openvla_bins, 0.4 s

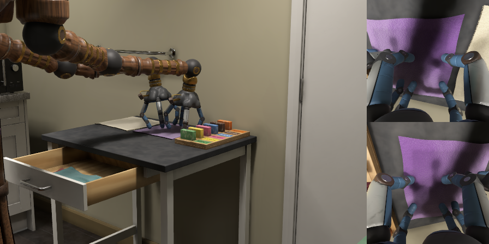R -5 23 2260, -16 93 33, -6 -34 94, 99, tips 0 -60 178, 60 0 179, 0 59 179, -60 0 179. L -103 7 2344, 16 99 6, -99 16 -5, 100, tips 0 60 179, 59 0 179, 0 -60 179, -60 0 179. Base. Camera 1327, 0 -98 -20

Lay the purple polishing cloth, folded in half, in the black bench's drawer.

129 128 127 128 128 128 71 128 145 125 104 128 122 128 105 121 152 128 121 127 128 129 128 128 128 75 128 113 124 106 128 122 128 149 122 149 127 122 128 128 128
